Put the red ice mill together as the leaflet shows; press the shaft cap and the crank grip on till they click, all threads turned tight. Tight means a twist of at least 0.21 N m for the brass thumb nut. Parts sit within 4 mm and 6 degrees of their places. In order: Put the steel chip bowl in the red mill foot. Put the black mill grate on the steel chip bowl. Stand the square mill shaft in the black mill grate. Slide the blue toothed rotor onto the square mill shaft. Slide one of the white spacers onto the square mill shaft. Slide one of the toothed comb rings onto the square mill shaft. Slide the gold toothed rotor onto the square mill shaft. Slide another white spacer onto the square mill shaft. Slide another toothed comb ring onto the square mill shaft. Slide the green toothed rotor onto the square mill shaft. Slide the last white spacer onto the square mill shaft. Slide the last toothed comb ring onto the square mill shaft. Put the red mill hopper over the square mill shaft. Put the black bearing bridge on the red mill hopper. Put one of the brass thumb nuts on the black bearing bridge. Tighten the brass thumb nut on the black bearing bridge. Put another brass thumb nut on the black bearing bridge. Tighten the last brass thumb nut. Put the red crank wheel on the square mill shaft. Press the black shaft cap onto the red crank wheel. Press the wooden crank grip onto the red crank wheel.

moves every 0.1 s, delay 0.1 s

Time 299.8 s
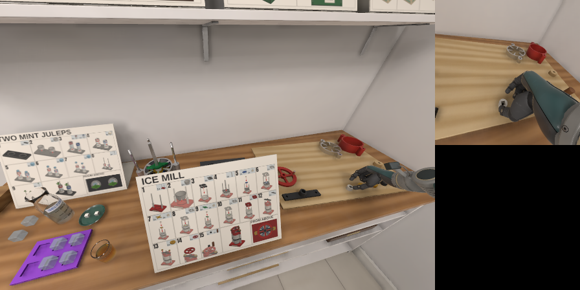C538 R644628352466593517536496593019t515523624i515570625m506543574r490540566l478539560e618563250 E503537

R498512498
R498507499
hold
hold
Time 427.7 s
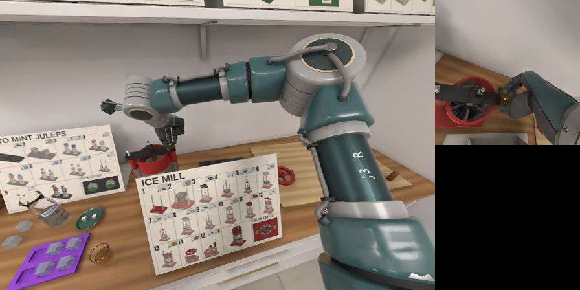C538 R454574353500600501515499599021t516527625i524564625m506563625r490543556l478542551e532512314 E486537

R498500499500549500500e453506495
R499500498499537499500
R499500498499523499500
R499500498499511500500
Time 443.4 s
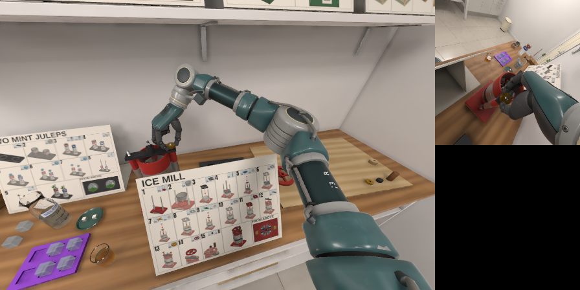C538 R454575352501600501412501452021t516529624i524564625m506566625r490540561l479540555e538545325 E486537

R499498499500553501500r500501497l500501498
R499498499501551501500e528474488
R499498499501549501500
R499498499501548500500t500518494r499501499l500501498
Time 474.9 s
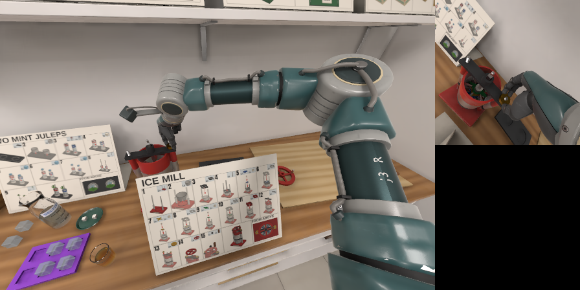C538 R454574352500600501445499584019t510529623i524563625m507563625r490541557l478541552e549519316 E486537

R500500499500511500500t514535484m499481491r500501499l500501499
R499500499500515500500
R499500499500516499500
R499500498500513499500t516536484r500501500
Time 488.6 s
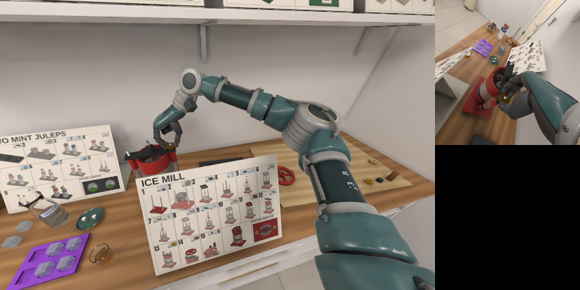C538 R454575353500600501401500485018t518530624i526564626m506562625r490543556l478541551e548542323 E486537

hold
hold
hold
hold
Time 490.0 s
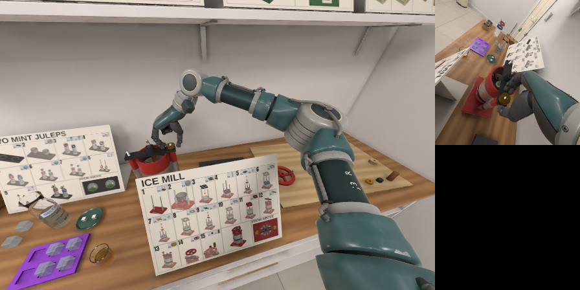C538 R454575352500600501401500489039t517520624i523575625m507575625r490541560l478541553e549541323 E486537

R499494499r500500502l500500503
R500483499500501500500t499500500r500500502l500500502e498489498
R508474503501504500500m499498500r500500502l500500502
R521472510501509500500r500500502
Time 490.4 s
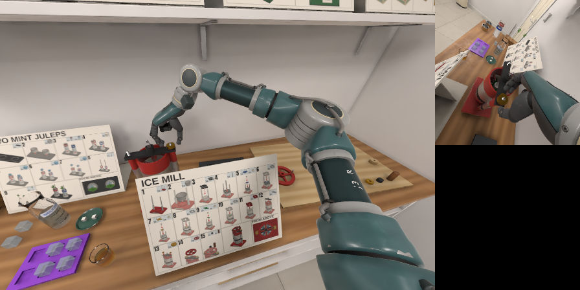C538 R454570352500600500400500490041t516519624i523574625m507575625r490541563l478540558e549539323 E486537

R534478518500514500500r500500502
R541489524500518500500
R544497526500519499500t500499500i501501500m500501500r500499501e530498490
R545501526500520499500r500499501e531498488
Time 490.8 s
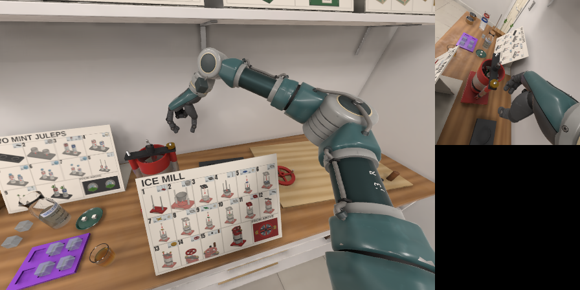C538 R469563361500600501401500511040t515519624i523574625m506574625r490541565l478539559e558536320 E486537

R546500525500520500500i500501500e530499488
R548502524500520500500e530503487
R550502523500519500500e529504486
R551503521501519499500e528504485
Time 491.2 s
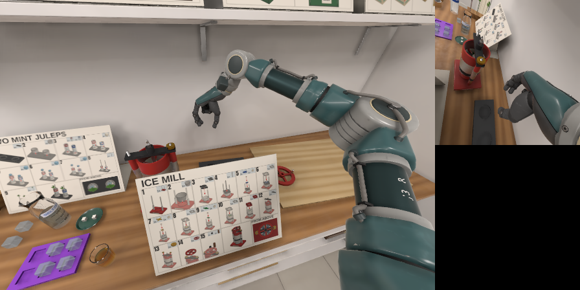C538 R488564372500600500408500538042t515518624i524575625m506575625r490540566l478539559e570535315 E486537

R552504518501519499500e528505484
R553506516500519499500e527506483
R555507514500519500500e526506483
R555508512500518500500e526506481
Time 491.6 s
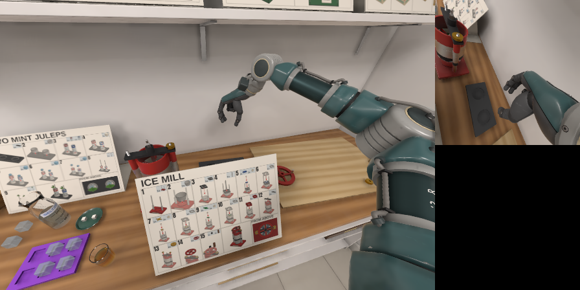C538 R510566380500600500421500562042t515518624i523575625m506575625r490540566l478539559e582537308 E486537

R555508509501518500500
R555509508500517499500
R556510506500517499500
R556511505500518499500
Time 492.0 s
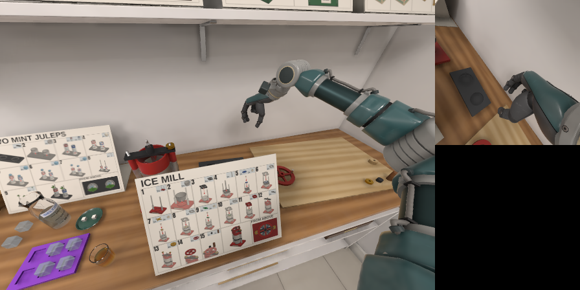C538 R533570384500600500439500579042t515518624i523575625m506575625r490540566l478539559e592540301 E486537

R556511502500518500500
R556511500500518500500
R556511497500517499500e518509478
R555511495500517499500e516507479
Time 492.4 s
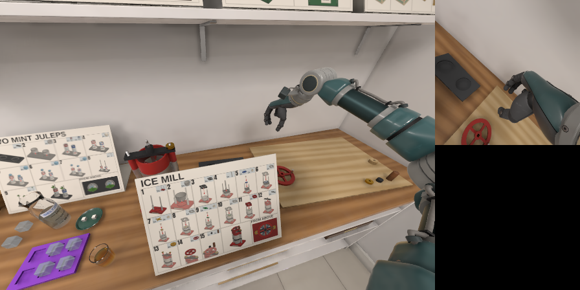C538 R556575386499600500462500592042t515518624i523575625m506575625r490540566l478539559e600545293 E486537

R555512493501518499500e516508477
R555513491501518500500
R555513488500518500500
R555514487500518500500
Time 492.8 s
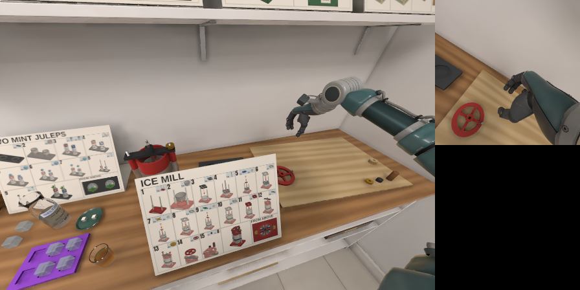C538 R579581383500600501486499599042t515518624i523575625m506575625r490540566l478539559e607548283 E486537

R554515486500518499500
R553516485500517499500
R553516484500517499500
R553517484500518500500
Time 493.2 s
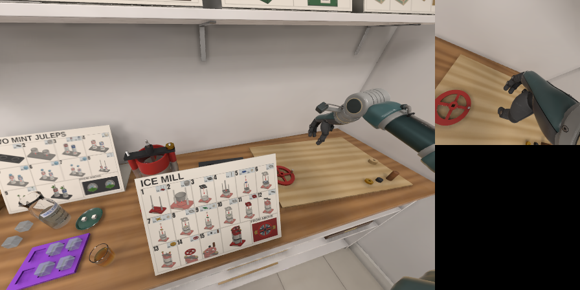C538 R602588378500600501511500599042t515518624i523575625m506575625r490540566l478539559e612553274 E486537

R553517485500518500500
R552518486500517500500
R552520485500517499500
R551521485500517499500
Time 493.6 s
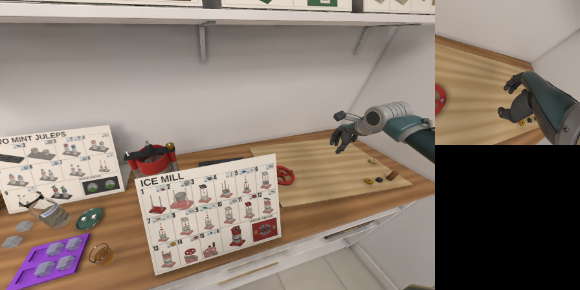C538 R624595373499600500535500594042t515518624i523575625m506575625r490540566l478539559e614556268 E486537

R551521485500517499500
R551522485500517500500
R551522485500517500500
R550523485500517499500
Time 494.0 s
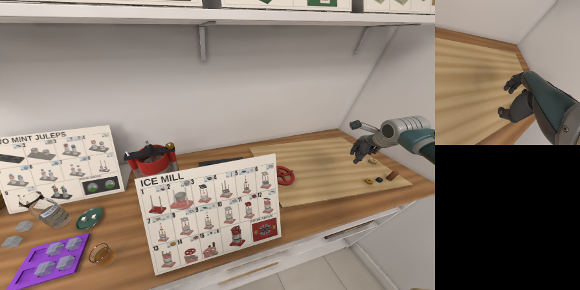C538 R646605367499600500557500583042t515518624i523575625m506575625r490540566l478539559e615558265 E486537

R549523486500517499500
R547525487501516499500
R540527488501514500500
R527531491500510500500
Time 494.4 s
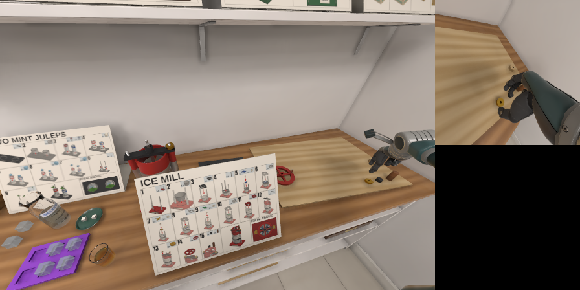C538 R666615362500600500574500567042t515518624i523575625m506575625r490540566l478539559e614557268 E486537

R515531494500506499500
R505527497
R500518497
R498508498
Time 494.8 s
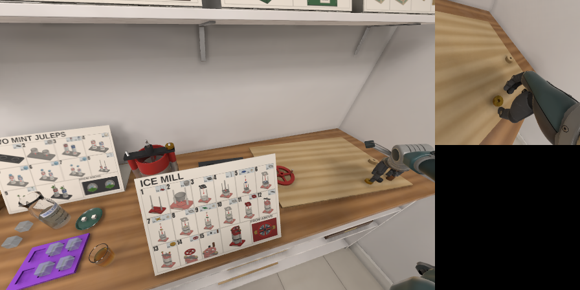C538 R672627360500600500579500562042t515518624i523575625m506575625r490540566l478539559e612559274 E486537

Re498498506
hold
hold
hold
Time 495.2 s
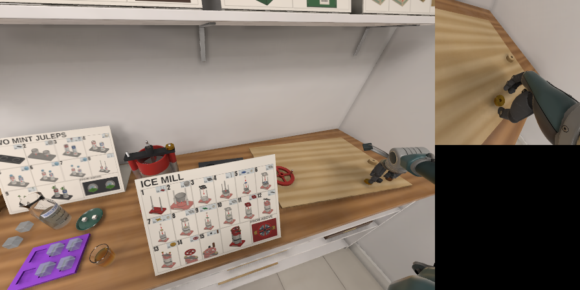C538 R672629360500600500579500562042t515518624i523575625m506575625r490540566l478539559e611559275 E486537

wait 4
R496498497
hold
hold
R498498498
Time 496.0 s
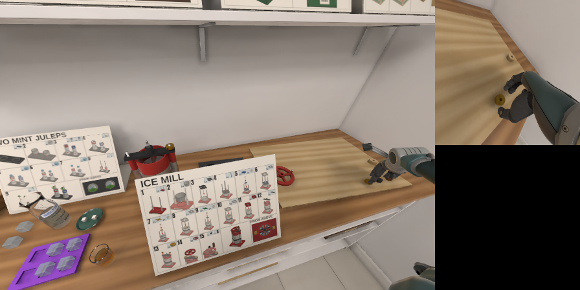C538 R672629360500600500579500562042t515518624i523575625m506575625r490540566l478539559e611559275 E486537

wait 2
R497504499
R496510500
R497513500
R498511499
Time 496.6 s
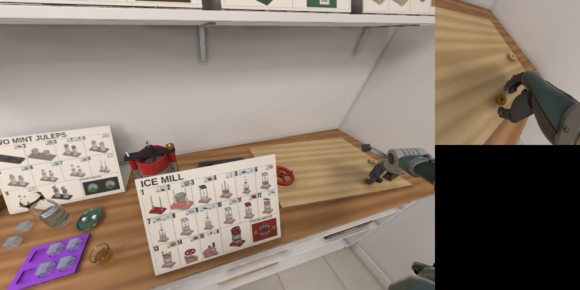C538 R672631360500600500579500562042t515518624i523575625m506575625r490540566l478539559e611560276 E486537

R498505497501500499500
hold
hold
R498499498t500502500i500498500m500499500
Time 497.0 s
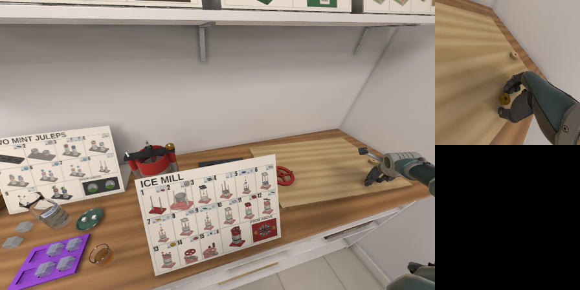C538 R672634360501600501579499562042t515518624i523575625m506575625r490540566l478539559e611560276 E486537

Rt500505500i500495500m500496500
Ri500495500
R497499498t500504500i500495500m500496500
Rt500504500i500495500m500496500
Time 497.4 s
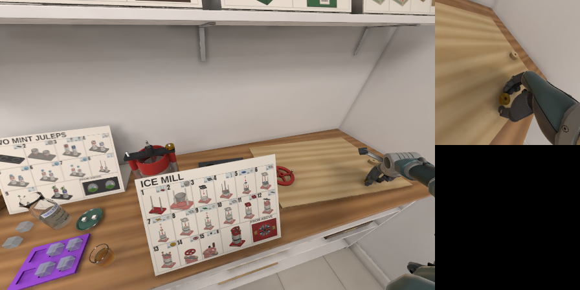C538 R672635361501600501579499562035t515522624i523571625m506572625r490540566l478539559e610560277 E486537

Rt500504500i500495500m500496500
Rt500504500i500495500m500496500
Rt500504500i500494500m500496500
Rt500501500i500499500m500496500
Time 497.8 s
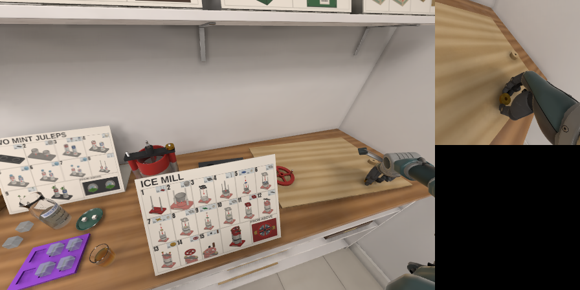C538 R672635361501600501579499562025t515526624i524566626m506567625r490540566l478539559e610560277 E486537

Ri500498499m501500500
Rt500507498i500496498m500499499r500500499
Rt501512497i499494498m500497498r500500497l501500498
Rt501514496i499494498m500495498
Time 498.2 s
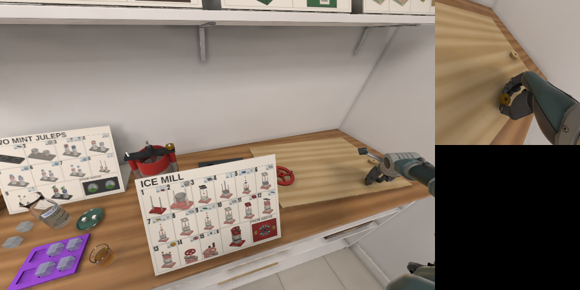C538 R672635361501600501579499562024t515526625i524564625m506566625r490540566l478539559e610560277 E486537

Rt501512497i499494499r500500497l501501497
Rr500500497
Rt501512497i499493498m500494498l500500498
Rr500500497l500500498
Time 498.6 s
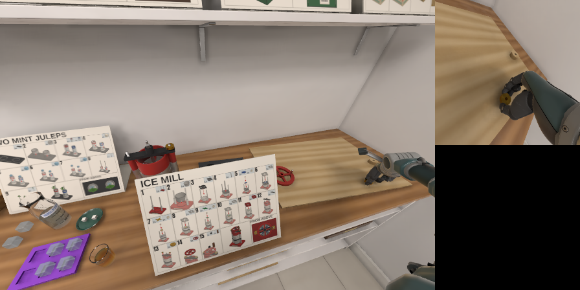C538 R671635361501600501579499562022t515528624i524564625m506566625r490540562l479540556e610560277 E486537

R498499498l500500498
Rt501513496r500501497l500501498
Rl500501498
hold
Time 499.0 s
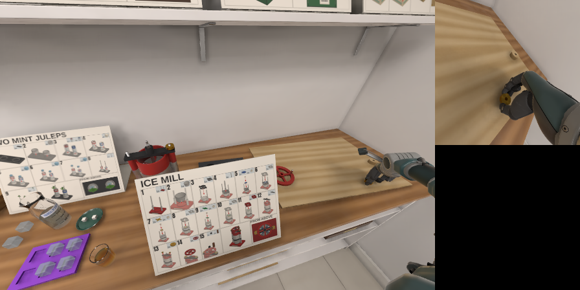C538 R672635361501600501579499562021t515528624i524563625m507566625r490541558l478541553e610560277 E486537

R498496498r500501498l500501498
R498493498
R498487497
R498482497t502513497m499494498r499502499
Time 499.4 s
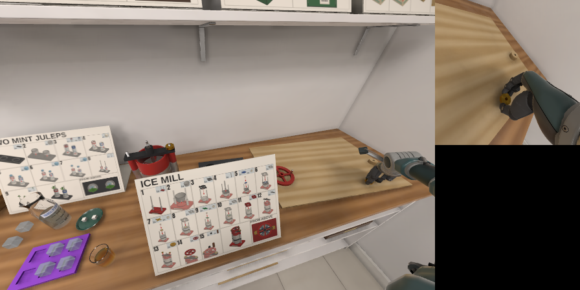C538 R672634361501600501579499562021t515528624i524563625m507566625r490542556l478542551e611560277 E486537

R498479498
R498481498
R497488498
hold
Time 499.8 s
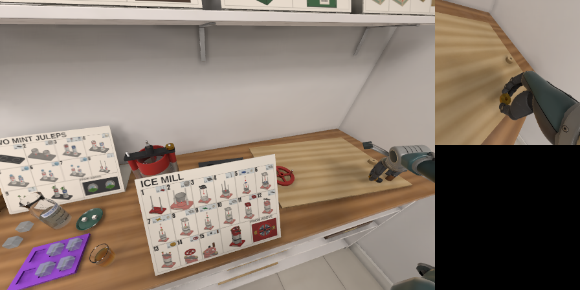C538 R672626361501600501579499562021t516528624i524563625m506565625r490543556l478542551e612559274 E486537

hold
hold
hold
R498488498
R498479498
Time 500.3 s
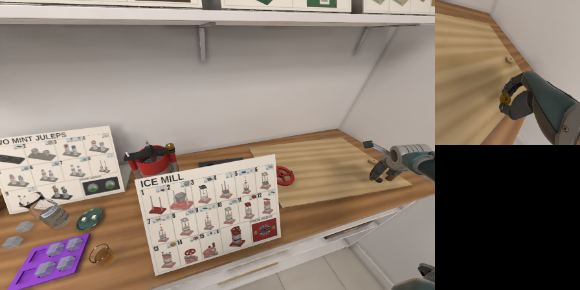C538 R671626360501600501579499562021t516528624i524563625m506565625r490543556l478542551e612559273 E486537

R498473498
R498476498
R498484498
R498493498
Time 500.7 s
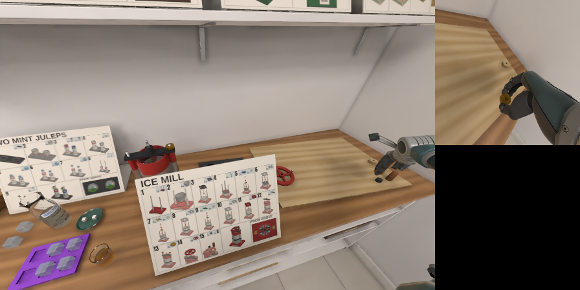C538 R671617360501600501579499562021t516528624i524563625m506565625r490543556l478542551e613558271 E486537

hold
Rt500513496
B500501500
B499510501
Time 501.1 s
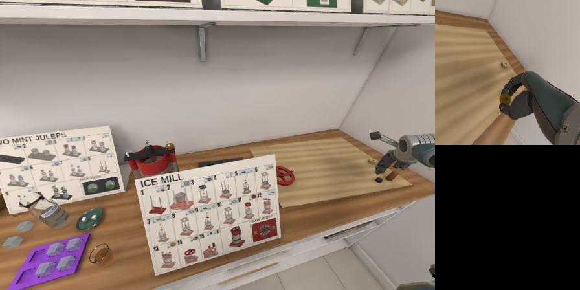C538 R671616360501600501579499562021t516528624i524563625m506565625r490543556l478542551e613558271 E486537

B497525502
R496497497500500500500 B495539503
R494494497 B494545504
B494540504
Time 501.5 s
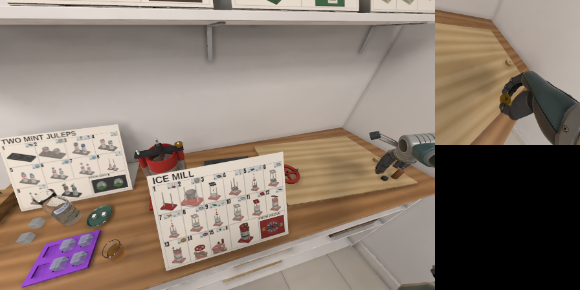C538 R670616360501600501579499562021t516528624i524563625m506566625r490543556l478542551e615557271 E486537

R500501499 B496525502
hold
hold
hold
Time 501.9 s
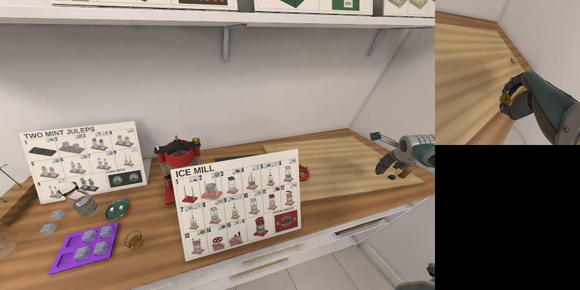C538 R672616361501600501579499562021t516528624i524563625m506566625r490543556l478542551e614558272 E486537

hold
hold
hold
hold
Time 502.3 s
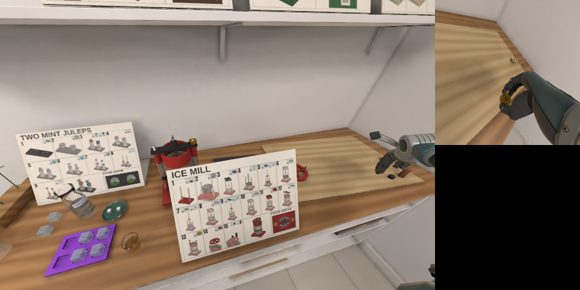C538 R671616360501600501579499562021t516528624i524563625m506566625r490543556l478542551e613558271 E486537

hold
hold
hold
R498487498
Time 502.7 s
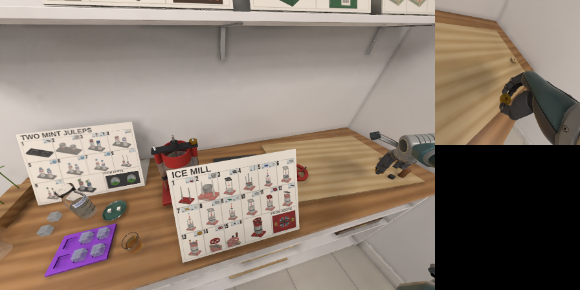C538 R671616361501600501579499562021t516528624i524563625m506566625r490543556l478542551e613558271 E486537

R496475498500499500500
R486466499500494500500
R474464501500488500500
R466471502500483500500
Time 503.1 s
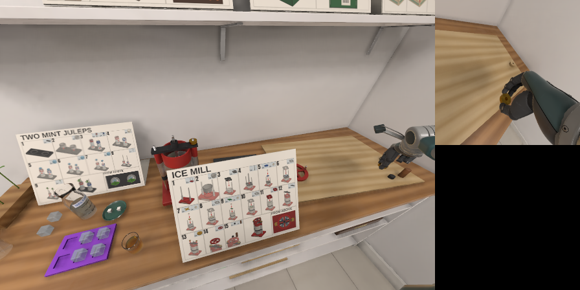C538 R668606361501600501575499566021t516528624i524563625m506566625r490543556l478542551e614557269 E486537

R462481502500481500500
R460489502500480500500
R460490502500480500500
R460490502500480500500
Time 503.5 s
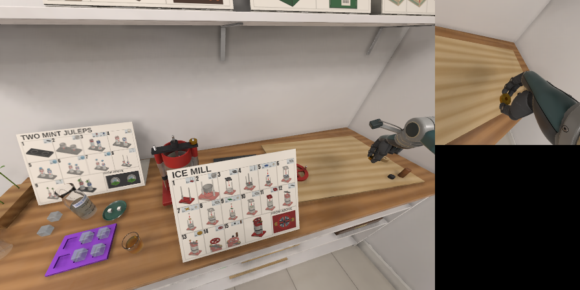C538 R653599362501600501555499583021t516528624i524563625m506566625r490543556l478542551e616558262 E486537

R460490502500480501500
R459490503500480501500
R460490503500480500500
R460490503500481500500
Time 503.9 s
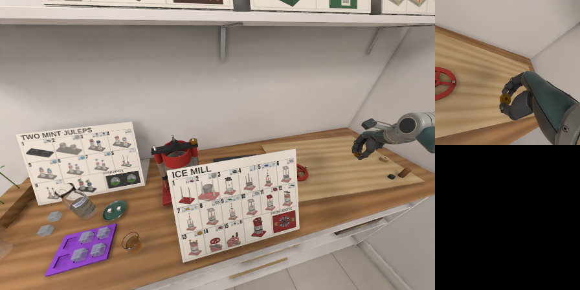C538 R637596364501600501530499596021t516528624i524563625m506566625r490543556l478542551e616558259 E486537

R460490502500481501500
R460490502499480501500
R460490502499480500500
R460490503500480500500
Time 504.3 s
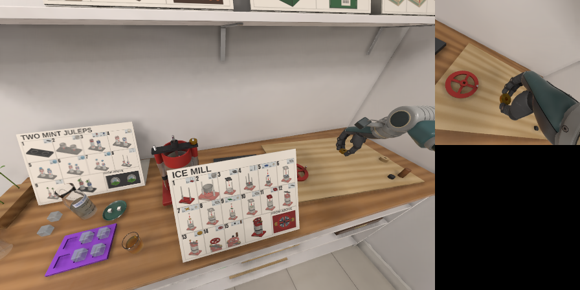C538 R621592365501600501502499600021t516528624i524563625m506566625r490543556l478542551e616558260 E486537

R460490503500480500500
R460490502500480501500
R459490501500480501500
R458490500500480500500
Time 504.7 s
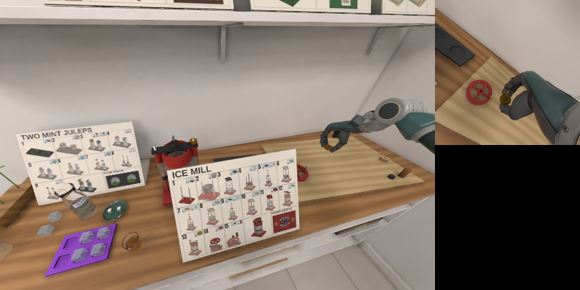C538 R605588366500600501474499597021t516528624i524563625m506566625r490543556l478542551e616557263 E486537

R457489500500481500500
R456489499500480500500
R456490498500480500500
R456490497500480500500
